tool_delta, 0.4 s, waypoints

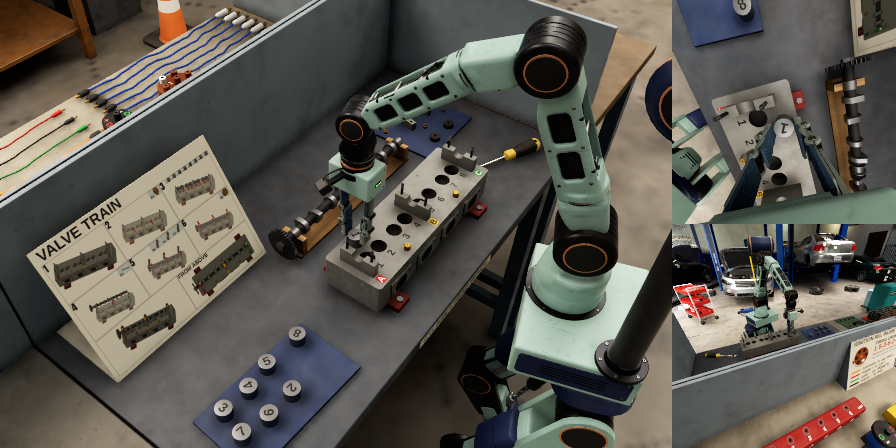R 42 1010 964, 1 100 0, -80 1 60, 33. Base. Camera 1140, 0 72 70, 100 0 0

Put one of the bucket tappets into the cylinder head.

R502496496500500500491 B500500500
